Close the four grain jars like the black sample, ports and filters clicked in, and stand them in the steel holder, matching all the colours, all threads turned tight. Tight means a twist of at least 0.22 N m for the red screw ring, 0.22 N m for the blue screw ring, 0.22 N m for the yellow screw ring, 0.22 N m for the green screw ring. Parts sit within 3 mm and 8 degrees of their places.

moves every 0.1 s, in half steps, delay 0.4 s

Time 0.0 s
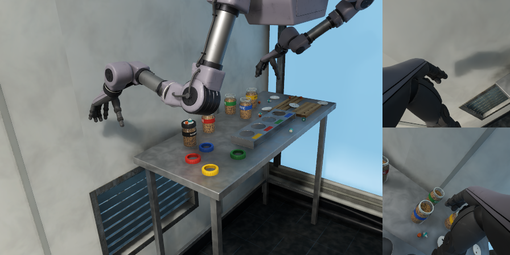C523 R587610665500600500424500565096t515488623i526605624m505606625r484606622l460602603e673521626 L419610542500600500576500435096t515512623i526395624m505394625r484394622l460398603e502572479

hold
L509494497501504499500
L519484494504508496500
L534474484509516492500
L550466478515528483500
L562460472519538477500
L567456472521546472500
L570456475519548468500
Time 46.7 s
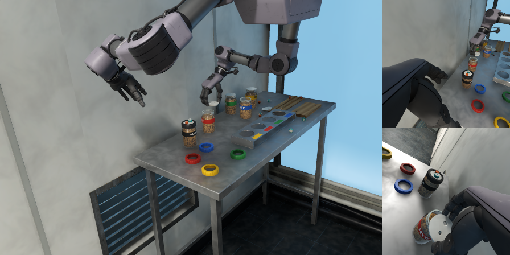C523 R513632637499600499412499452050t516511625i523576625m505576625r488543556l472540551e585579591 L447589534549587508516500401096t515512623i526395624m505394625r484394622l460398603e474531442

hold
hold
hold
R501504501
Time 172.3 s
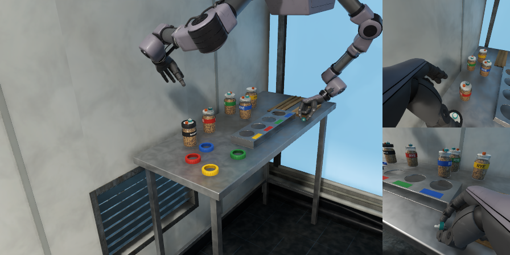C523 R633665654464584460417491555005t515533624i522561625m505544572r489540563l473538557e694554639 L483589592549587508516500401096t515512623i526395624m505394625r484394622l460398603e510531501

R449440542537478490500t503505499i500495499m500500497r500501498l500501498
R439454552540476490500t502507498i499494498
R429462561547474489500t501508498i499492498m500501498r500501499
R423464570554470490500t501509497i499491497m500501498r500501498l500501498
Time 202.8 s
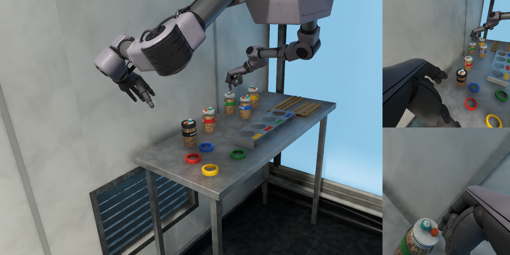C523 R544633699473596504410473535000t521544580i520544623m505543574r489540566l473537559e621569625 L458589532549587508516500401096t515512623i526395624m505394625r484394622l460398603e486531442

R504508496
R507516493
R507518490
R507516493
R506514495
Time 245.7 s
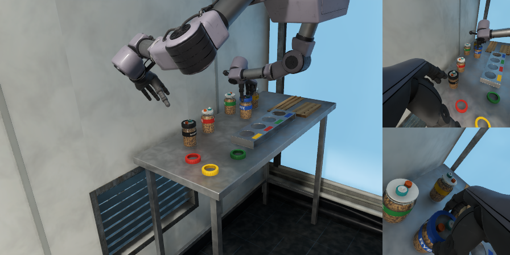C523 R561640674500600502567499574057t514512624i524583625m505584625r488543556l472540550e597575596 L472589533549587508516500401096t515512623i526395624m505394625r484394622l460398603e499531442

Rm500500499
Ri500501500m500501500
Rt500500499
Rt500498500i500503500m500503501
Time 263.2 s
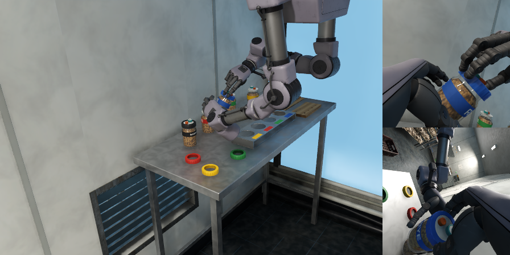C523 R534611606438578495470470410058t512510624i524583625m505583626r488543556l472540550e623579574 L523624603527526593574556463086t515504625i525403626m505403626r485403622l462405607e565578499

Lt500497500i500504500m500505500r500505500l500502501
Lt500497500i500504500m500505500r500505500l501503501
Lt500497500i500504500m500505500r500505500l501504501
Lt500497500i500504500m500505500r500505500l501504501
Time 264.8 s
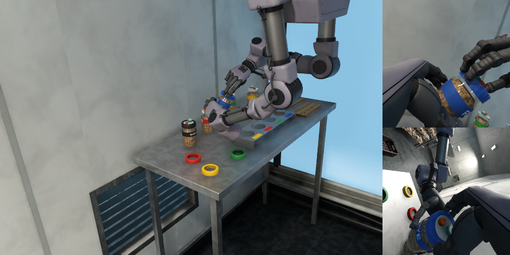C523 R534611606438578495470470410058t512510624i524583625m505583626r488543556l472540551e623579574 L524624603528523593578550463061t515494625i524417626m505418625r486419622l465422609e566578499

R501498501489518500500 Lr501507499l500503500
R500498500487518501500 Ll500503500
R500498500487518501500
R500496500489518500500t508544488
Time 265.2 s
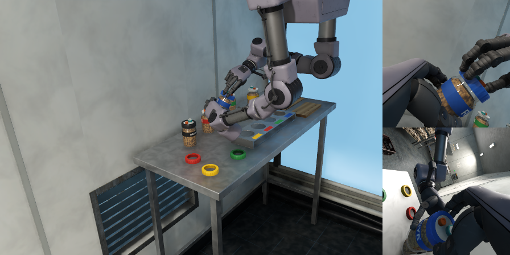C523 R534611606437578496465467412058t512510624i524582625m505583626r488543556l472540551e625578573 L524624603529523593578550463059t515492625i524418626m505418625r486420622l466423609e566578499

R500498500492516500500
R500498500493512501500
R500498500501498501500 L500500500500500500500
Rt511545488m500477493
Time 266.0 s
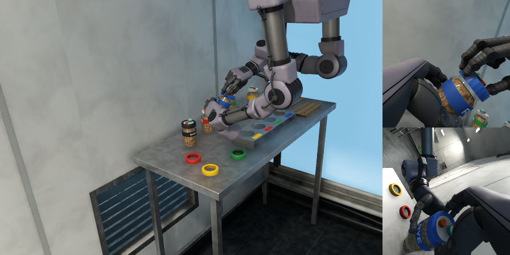C523 R534611606437578497454460420057t511510624i524582625m505583626r488543556l472540550e628578571 L524624603530524592578550462059t516492625i524418626m505418626r486420622l466423609e566578499

R500496500496506501500
R500498500494508500500
R501498501496506501500
Rt511545488
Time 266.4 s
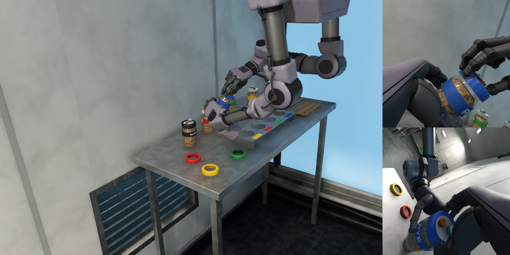C523 R534611606438578497454460421057t511510624i524582625m505583626r488543556l472540551e628578571 L524624603530524592578550462059t516492625i524418626m505419625r486420622l466423609e566578499

hold
hold
R500496500501500501500 Lt500472496i499516498m500510498r500505499l500502500
R500496500503496500500 L500498500503496500500t500493500i500504500m500502500r500501500l500501500
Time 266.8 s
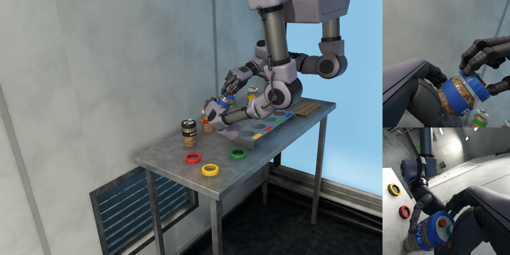C523 R534611606437578497452458423057t510510624i524582625m505583626r488543556l472540550e629578571 L524624603530524592578550461059t516492624i524418626m505419625r486420622l466423609e566578499

R500496500503496500500 Lt500501500i500499500m500499500r500499500l500499500
R500498500
R500498500499502501500 Li500499500m500499500r500499500l500498500
L499498499t500499500i500499500m500499500r500499500
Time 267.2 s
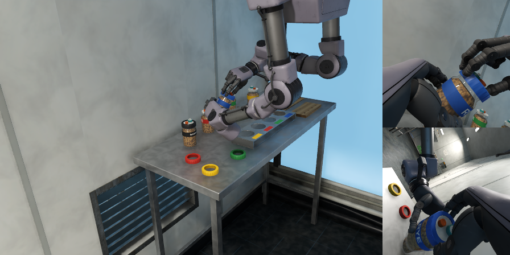C523 R534611606437578497454460421057t512510624i524582625m505583626r488543556l472540550e628578571 L524624603530524592578550462060t516493624i524418626m505418626r486420622l466423609e566578499

L492494483t500502500i500496500m500496500r500496500l499496500
R504500502t503546487i498478497m500480493 L484488463t500505500i501493500m500493500r499492500l498491500
R514502509500504497500 L468478440493504501500t500507500i501490500m500490500r499489500l498489500
R529504522500508494500 L454466425486512502500t500508500i501489500m500489500r499488500l498490498
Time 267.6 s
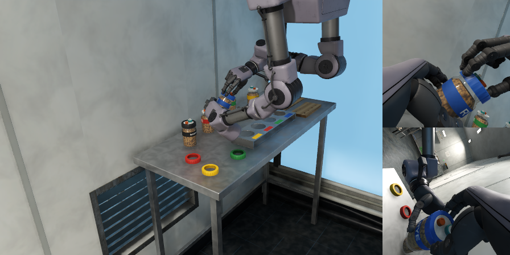C523 R534611606437578497454460421058t517509625i524582625m505582625r488543556l472540551e628578571 L524624603529523593578550463064t516495624i524416626m505417626r486418622l465421609e566578499

R547508538500516492500t501546487 L439458415479518504500t500505500i501493500l499494498
R565512552500524486500 L432452410470524506500t500502500l499495498
R579514560499530482500 L431448411464528506500l499496499
R587516569496536479500 L426444413462532509500
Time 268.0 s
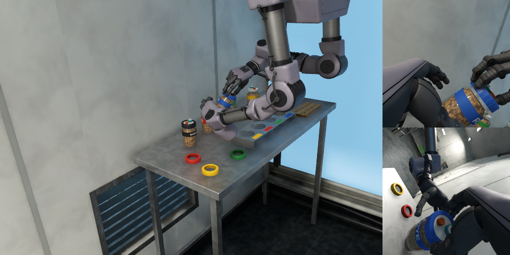C523 R537612608439579498451461422058t517510625i524582625m505582625r488543556l472540550e631578573 L518620592532528590576549457081t515502624i525406626m505407626r485407622l463410609e565577488

R588518571495540477500 L425446417460532513500t500499500
R588518574495542474500 L423446416459534514500
R587516572494542476500 L423448416460534516500
R588516574491544476500 L423446416461534517500
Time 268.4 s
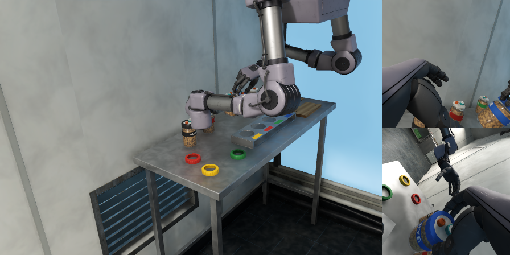C523 R553615621451587509432468435058t513510624i524582625m505583625r488543556l472540550e651574582 L504610572547550573563539433087t515504624i525403626m505403626r485403622l462404606e551572467

R588518574489542477500 L429450419464532517500
R590520575488542478500 L430450420467530517500
R588520576488538481500 L439456429473526515500
R583518571488534484500 L451464442480520511500
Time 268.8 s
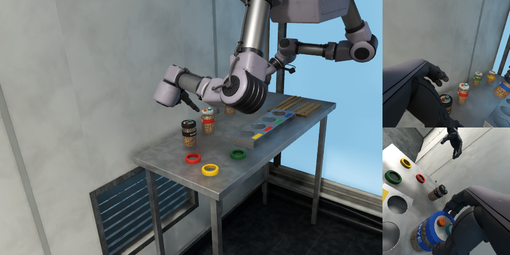C523 R572619636471594515411479460058t513510624i524582625m505583625r488543556l472540550e670564593 L488600553554573542540521411086t516503624i525403626m505403626r485403622l462404606e522557450

R574518562489528486500 L465476456486514508500
R561518550492522488500 L474482469491510505500
R544516538496516493500 L486490483
R528512524497508497500 L495496494499502501500
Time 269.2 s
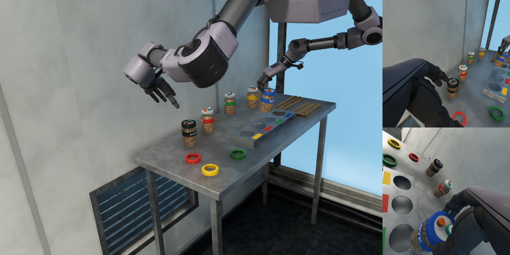C523 R590624651488599511401489488058t513510624i524582625m505583625r488543556l472540550e683550609 L476591537551585516521506402086t516503624i525403626m505403626r485403622l462404606e503535442

R517508512
R507502507501500499500
R501500501501500499500
hold
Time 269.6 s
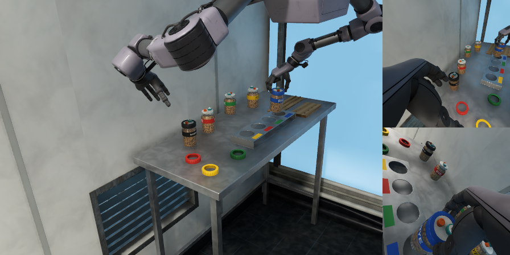C523 R601627659494600507400494500058t513510624i524582625m505583625r488543556l472540550e686543616 L472588532549587510517502401086t515503624i525403626m505403626r485403622l462404606e499529441

hold
hold
hold
R499500501496500496500t504545488m500478494
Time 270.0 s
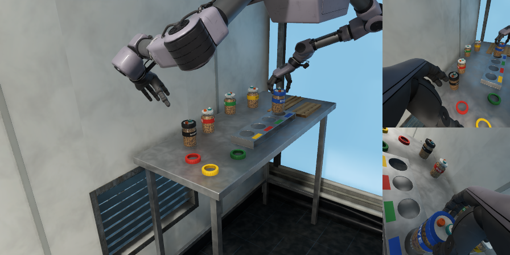C523 R602628660495600507400495501058t513510624i524582625m505583625r488543556l472540551e686543616 L472588532549587510516502401086t516503624i525403626m505403626r485403622l462404606e499529441

R498502504490500493500
R498502504490502493500
R500504503493502496500 L500500500
R500510500
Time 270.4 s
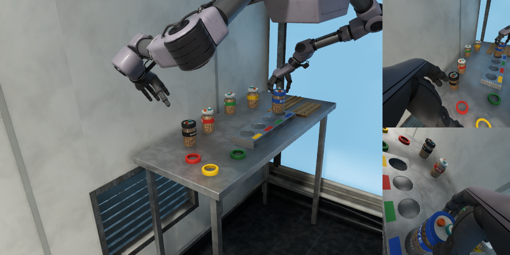C523 R602628660496600506400496500058t512510624i524582625m505583625r488543556l472540550e685543616 L472588533549587510516502401086t516503624i525403626m505403626r485403622l462404606e499529441

R499514501
R500518500
R500524500t507545487
R500524500
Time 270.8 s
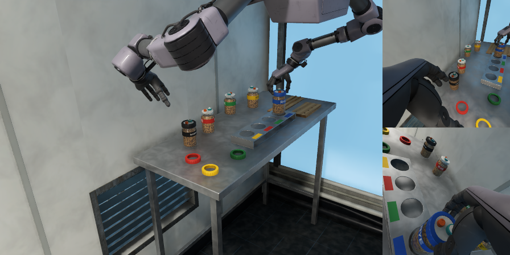C523 R601630660500600501400500502057t511510624i524582625m505583625r488543556l472540550e683546616 L472588532549587510516502401086t516503624i525403626m505403626r485403622l462404606e499529441

R500522500
R500518500
R499514501
R499508501
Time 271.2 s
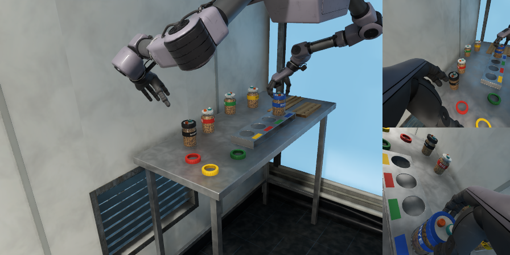C523 R601635660500600501400500501057t511510624i524582625m505583625r488543556l472540551e680551613 L472588532549587510516502401086t515503624i525403626m505403626r485403622l462404606e499529441

R501506501
hold
Rt507544488
hold
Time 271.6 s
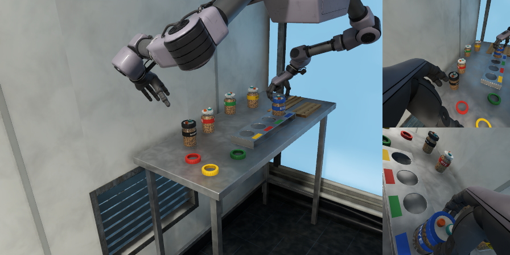C523 R601639660500600501400500501057t511510624i524582625m505583625r488543556l472540551e678554611 L472588532549587510516502401086t516503624i525403626m505403626r485403622l462404606e499529441

hold
hold
R500502500t503524497i499489499m500489498
R500502500500498500500t499500500i500499500m500499500
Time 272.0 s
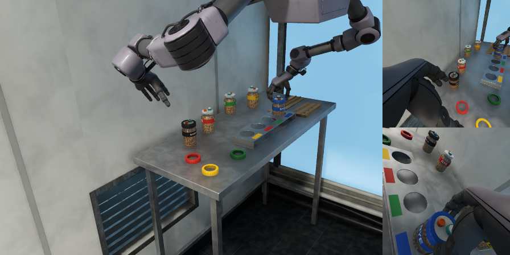C523 R601639660500600501400500501057t512510624i524582625m505583625r488543556l472540551e678554611 L472589533549587510516502401086t516503624i525403626m505403626r485403622l462404606e499529441

Rt500499500i500501500m500501500
hold
Rt500501500i500501500m500501500
Rt500501500i500501500m500501500
Rt500497499i500505500m500505500
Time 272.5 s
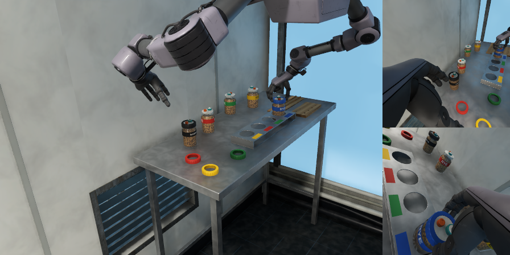C523 R601639660499600501400499501061t512507624i524583625m505584625r488543556l472540550e677554611 L472588533549587510516502401086t516503624i525403626m505403626r485403622l462404606e499529441

Rt502492499i501509500m500509500r500498505l500499504
Rt502491500i501510500m500511500r500499505l501498506
Rt502494501r500499505l501498507
R500498497t501499501i500502500m500503500r500499505
R499490490t501500500i500501500m500501500r500499505l500500503
R499482476i500499500m500499500r500499504
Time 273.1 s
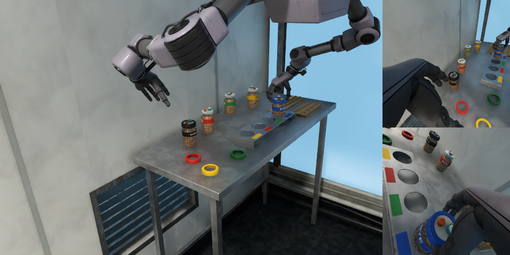C523 R601639660500600501400500501074t513502623i525591626m505591625r488542558l472539552e677554611 L472588533549587510516502401086t516503624i525403626m505403626r485403622l462404606e499529441

R499490449500496500500
R495504422499494499500m500498500
R488516399499492499500t500501500
R479522393500492500500
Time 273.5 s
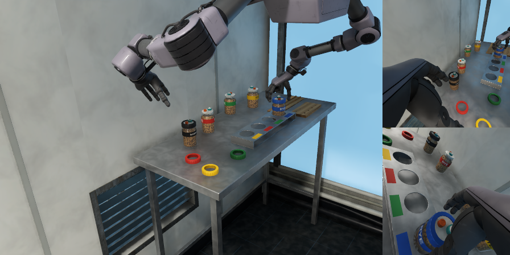C523 R601638659499600501400499501082t515499624i525595626m505597625r489541564l473538559e679553611 L472588533549587510516502401086t516503624i525403626m505403626r485403622l462404606e499529441

R462528398500490500500
R442530409500490500500
R423528418500490500500
R419528428499490499500
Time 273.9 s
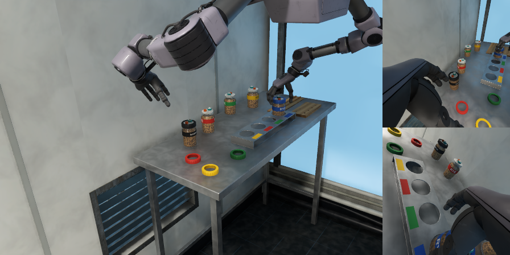C523 R600639642500600501400500496080t515499624i525594626m505595625r489540565l473538559e679557594 L472588533549587510516502401086t516503624i525403626m505403626r485403622l462404606e499529441

R423524444497490500500
R433518458
R450512470500496500500
R467510479
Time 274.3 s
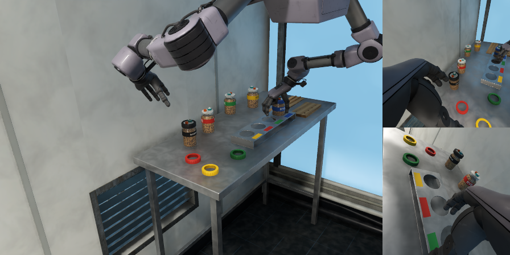C523 R587645623500600501401500489080t515499624i525594626m505595625r489540565l473538559e660569571 L472589532549587510516502401086t516503624i525403626m505403626r485403622l462404606e499529441

R483506491500498500500
hold
R497500500
hold
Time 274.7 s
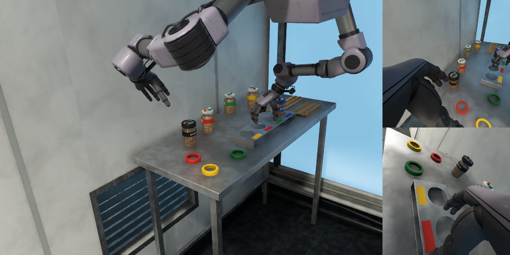C523 R574649614500600500401500485080t515499624i525594626m505595625r489540565l473538559e645573563 L472588532549587510516502401086t515503624i525403626m505403626r485403622l462404606e499529441

hold
B500502500
B500509500
B500519500
B500530500
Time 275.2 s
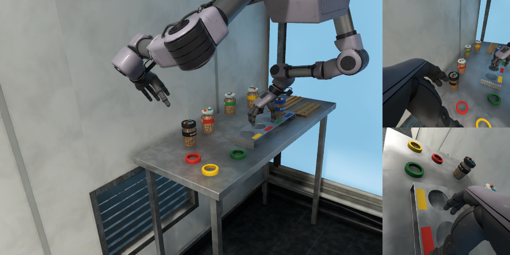C523 R573650614500600500401500484080t515499624i525594626m505595625r489540565l473538559e644573563 L472588533549587510516502401086t516503624i525403626m505403626r485403622l462404606e499529441

B500539500
B500548500
B500554500
L499500499 B500560500
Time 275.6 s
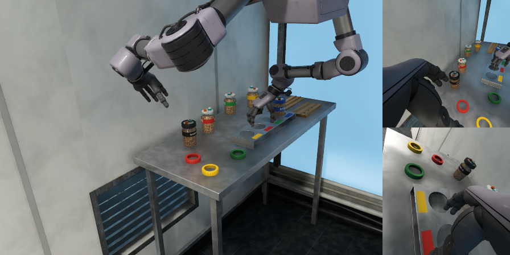C523 R569649610500600500401500484080t515499624i525594626m505595625r489540565l473538559e640573557 L469589529549587510516502401086t516503624i525403626m505403626r485403622l462404606e494529436

B500566501
B500569501
B500571500
B500571500
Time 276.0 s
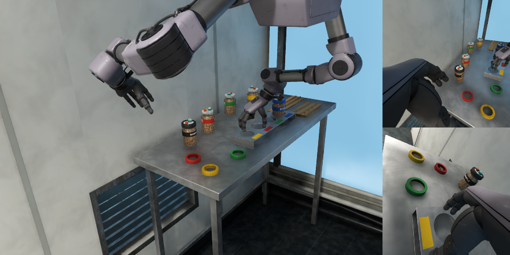C523 R556649594500600500401500484080t515499624i525594626m505595625r489540565l473538559e625573541 L455589513549587510516502401086t516503624i525403626m505403626r485403622l462404606e480529419

B500569500
B500566500
B500561500
B500555500
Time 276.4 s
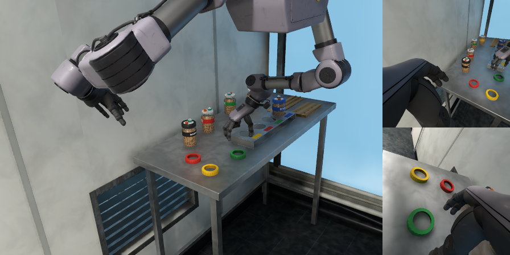C523 R536649572500600500401500484080t515499624i525594626m505595625r489540565l473538559e606573518 L436589491549587510517502401086t515503624i525403626m505403626r485403622l462404606e460529397

B500547500
B500540500
B500532501
B500521501
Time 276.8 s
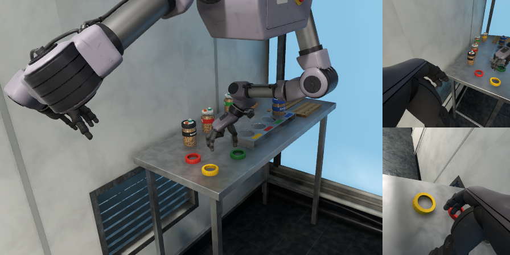C523 R518650551500600500401500484080t515499624i525594626m505595625r489540565l473538559e588573498 L418588470549587510517502401086t515503624i525403626m505403626r485403622l462404606e443529377

B500510500
hold
hold
hold
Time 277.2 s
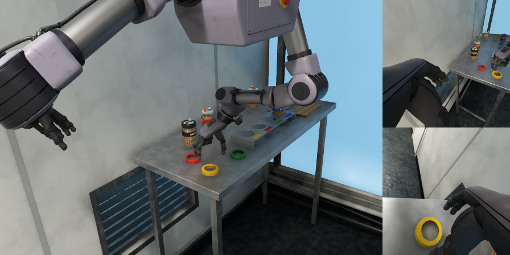C523 R508650539500600500401500484080t515499624i525594626m505595625r489540565l473538559e579573488 L407588458549587510517502401086t515503624i525403626m505403626r485403622l462404606e434529366

hold
R500502500
R501508501
R501516501
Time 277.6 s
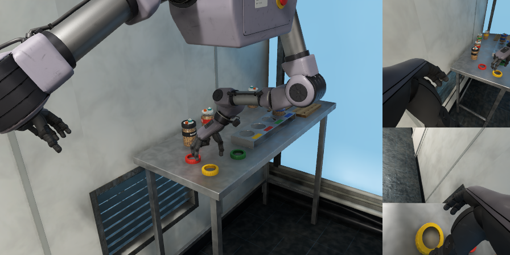C523 R507649538500600500401500484080t515499624i525594626m505595625r489540565l473538559e579573487 L407589457549587510517502401086t516503624i525403626m505403626r485403622l462404606e434529366

R501522501
R503524500
R501516501
hold
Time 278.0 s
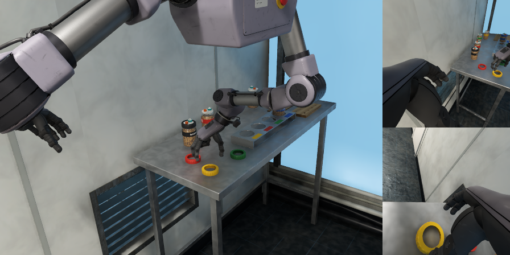C523 R507651539500600500401500484080t515499624i525594626m505595625r489540565l473538559e579573488 L407589457549587510517502401086t516503624i525403626m505403626r485403622l462404606e434529366

R500502500
hold
hold
hold
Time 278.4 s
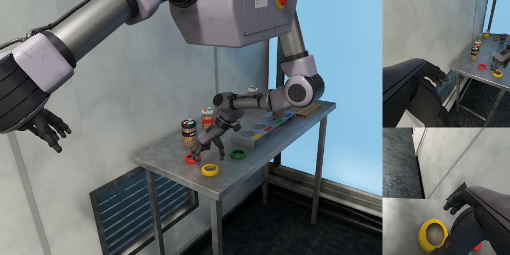C523 R507654539500600500401500484080t515499624i525594626m505595625r489540565l473538559e578574489 L407589457549587510517502401086t516503624i525403626m505403626r485403622l462404606e434529366

R500506500
R501514501
R501522501
R501526501
R501528501
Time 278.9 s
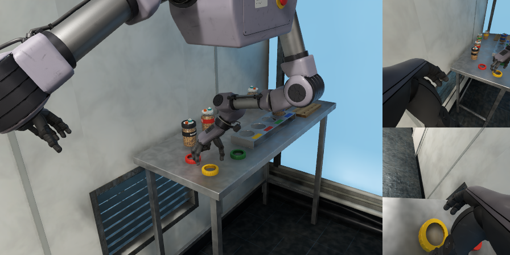C523 R508655539500600500401500484080t515499624i525594626m505595625r489540565l473538559e578574489 L407589457549587510517502401086t516503624i525403626m505403626r485403622l462404606e434529366

R501528501499502501500t500504500i500499500m500498500
R500524500t500507500i500495500m500495500
R500520500m500495500
R499512499t500506500i500495500m500495500
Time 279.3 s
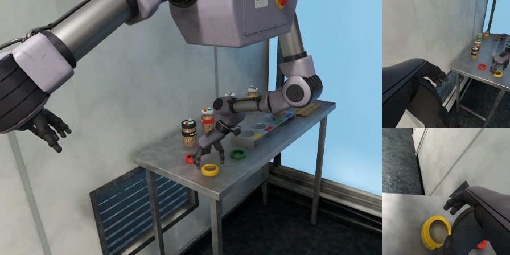C523 R508660539500600500401500484080t515499624i525594626m505595625r489540565l473538559e577574491 L407589457549587510517502401086t516503624i525403626m505403626r485403622l462404606e434529366

R500504500t500506500i500495500m500495500
Rt500506500i500495500m500495500
Rt500505500i500495500m500495500
Rt500500501i500495500m500500501
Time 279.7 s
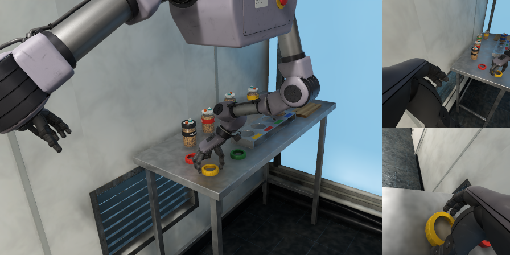C523 R508665539500600500401500485068t515506624i524589625m505589625r489540565l473538559e576575493 L407589457549587510517502401086t516503624i525403626m505403626r485403622l462404606e434529366

Rt500507500i500498500m500498500
Rt501519499i500494500m500492499r500500498l500500498
Rt502530495i499489499m500487497r500500497
Rt502530494i499486499m500485497l500500497
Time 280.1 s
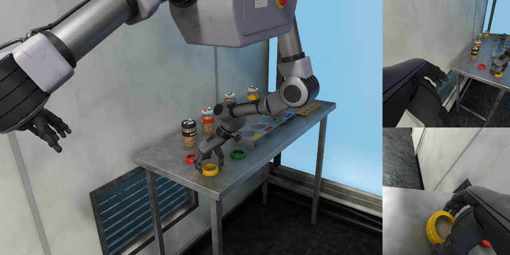C523 R508665539500600500401500485062t515509624i524585625m505586625r489540565l473538559e576575493 L407589457549587510517502401086t516503624i525403626m505403626r485403622l462404606e434529366

Ri499484499m500484497r500500497
R499498501t502529494r500500497l500500498
R498486510500496500500l500500498
R496472525500490500500r500501497l500500498
R496456551500478500500
